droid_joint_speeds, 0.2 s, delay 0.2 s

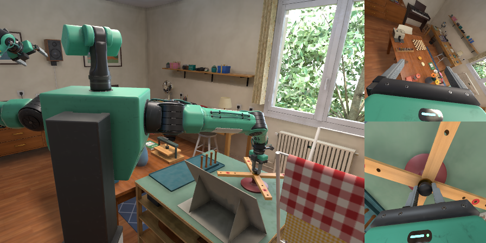R joints 73 67 -111 48 -69 59 37, 530 -752 110, 1 0 -100, -86 -51 0, 35. L joints 18 85 38 117 -96 84 52, 467 514 747, 90 0 -44, 19 -89 41, 110. Torso joints 800. Base. Camera -721 -315 786, 96 3 -29, 4 -100 3

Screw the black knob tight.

[0.01, 0.01, -0.01, 0.02, -0.02, 0.01, 0.02, 0.51, 0.00, 0.00, 0.00, 0.00, 0.00, 0.00, 0.00, 0.00, -0.001, 0.000, 0.000, 0.00]
